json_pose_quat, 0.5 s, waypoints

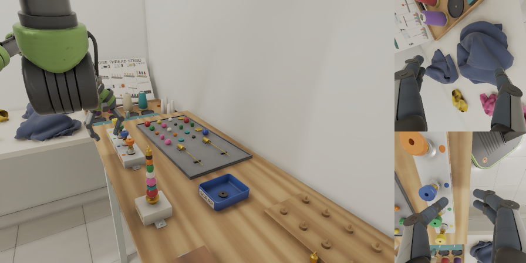R 403 43 81, 0 0 -100, -84 54 0, 46, tips 0 -31 145, 12 32 147, -12 32 147. L 521 468 148, 49 27 -83, -80 -25 -55, 126, tips 0 75 145, 12 -74 147, -12 -74 147. Base. Camera -157 -542 419, 84 37 -40, 41 -91 1
{"right": {"position": [0.403, 0.043, 0.081], "rotation": [0.000, 0.480, -0.877, -0.001], "gripper": 0.046, "thumb": [0.000, -0.031, 0.145], "index": [0.012, 0.032, 0.147], "middle": [-0.012, 0.032, 0.147]}, "left": {"position": [0.521, 0.468, 0.148], "rotation": [0.264, -0.780, 0.553, -0.127], "gripper": 0.126, "thumb": [0.000, 0.075, 0.145], "index": [0.012, -0.074, 0.147], "middle": [-0.012, -0.074, 0.147]}, "base": [0.000, 0.000, 0.000]}

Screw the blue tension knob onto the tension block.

{"right": {"position": [0.439, -0.001, 0.080], "rotation": [0.000, 0.480, -0.877, -0.002], "gripper": 0.048, "thumb": [0.000, -0.033, 0.145], "index": [0.012, 0.031, 0.147]}, "left": {"position": [0.521, 0.467, 0.148]}}
